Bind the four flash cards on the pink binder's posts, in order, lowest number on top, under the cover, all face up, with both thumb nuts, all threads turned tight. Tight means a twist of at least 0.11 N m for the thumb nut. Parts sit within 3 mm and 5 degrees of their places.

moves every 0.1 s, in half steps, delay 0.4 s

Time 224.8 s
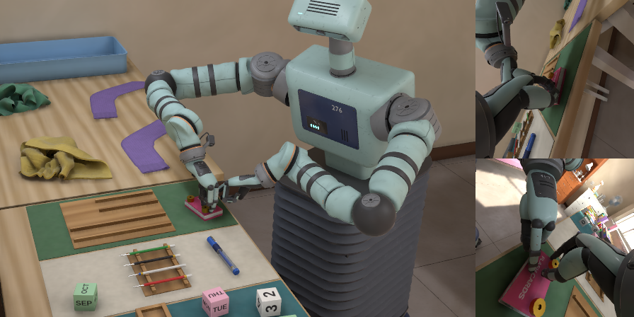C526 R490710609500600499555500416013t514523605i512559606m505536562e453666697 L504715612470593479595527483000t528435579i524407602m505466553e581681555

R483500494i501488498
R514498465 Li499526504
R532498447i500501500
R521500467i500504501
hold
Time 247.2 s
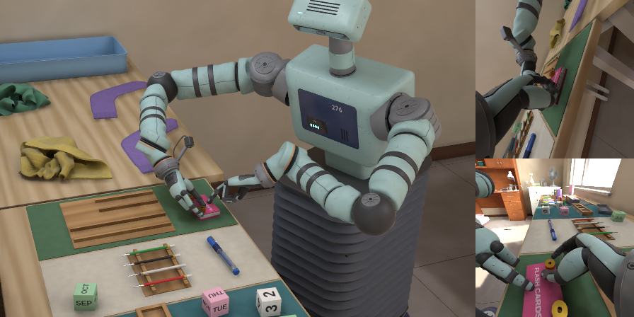C526 R487711606570571496494500400017t513519604i513560605m506537562e454669703 L504715612470593479595527483000t528435579i524408602m505466553e581681555

R499500496501462498500t499503500i500496500 Li500528503
R499500496499472497500i500496500
Rt499503500i500495500
Rt499503500i500495500
Rt499503500i500495500
Rt499503500i500495500
Rt499503500i500499500
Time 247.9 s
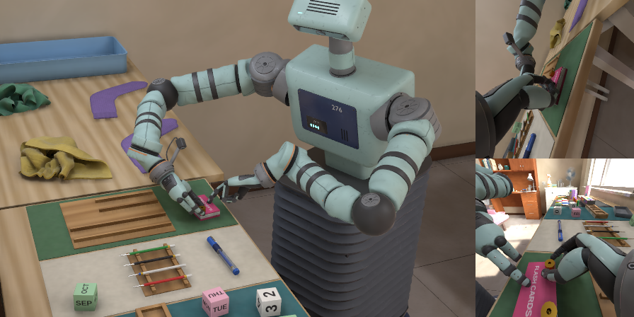C526 R487711606571570509512500401013t514521604i513556605m506537562e455672697 L504715612469593479595527483000t528435579i524408602m505466553e581681555

Rt499504500 Li499528504
Rt499506499i501491498
Rt501519493i504477491m500500498
R500500500500504500500t503531485i507467481m500500497
R499500502500522500500t504534482i508465478
R501500504502542501500t503530485i506468481m500500497
R500500506502550501500t504534482i507466478e493462546
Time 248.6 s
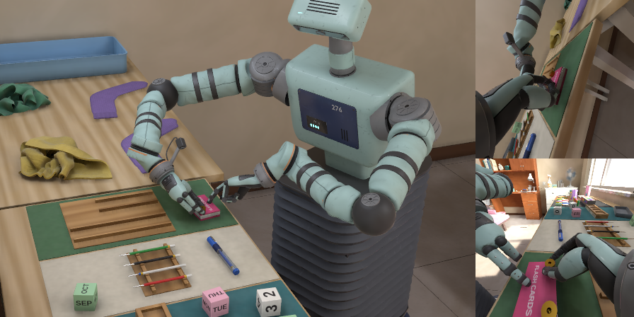C526 R487711606571570508512499401007t514525604i513552606m506537562e455672697 L504715612470593479595527483000t528435579i524408602m505466553e581681555

R500502506500552500500m500500497 Li500528505
R501502504500546500500
R501502504500538500500m500500497
R503500503500532500500
R504500501500520500500 Li500528504
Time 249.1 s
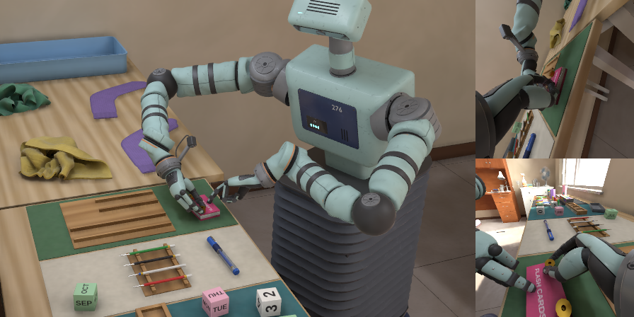C526 R487711606570571487481500402005t514526604i514550605m506537558e454668705 L504715612470593479595527483000t528435579i524408602m505466553e581681555

R502500501m500501498 Li500527504
hold
hold
Rt503526489i505473486
Rt501509497i501490496
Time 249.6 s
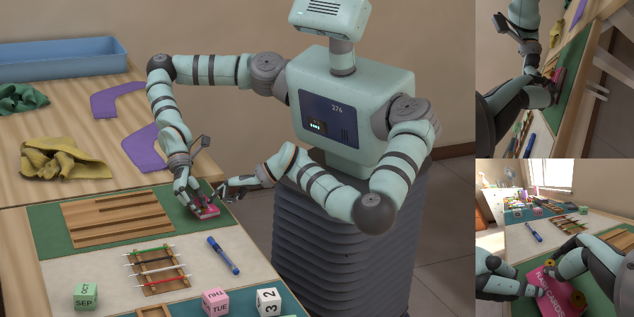C526 R487711606563571468455500411005t513526604i514550605m506537554e453658709 L504715612470593479595527483000t528435579i524408602m505466553e581681555

Rt500499500i500501500m500500501
Rt500499500i500501500
R500500500t500499500i500501500
Rt500498500i500502500
Rt500495500i500505500m500499501 Li501526503
Rt499495500i500506499m500500503
Ri500504500m500499505
Rt498497501m500499506
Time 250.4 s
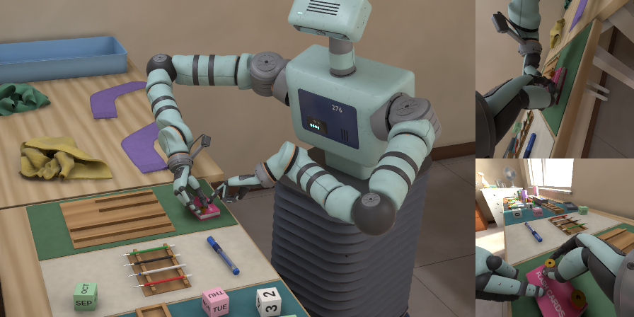C526 R487711606563571468455500411009t514524604i513553606m506538554e453658709 L504715612470593479595527483000t528435579i524408602m505466553e581681555

Li500526504
Rm500500503
Ri499499500
Rt498499500
Rm500500501
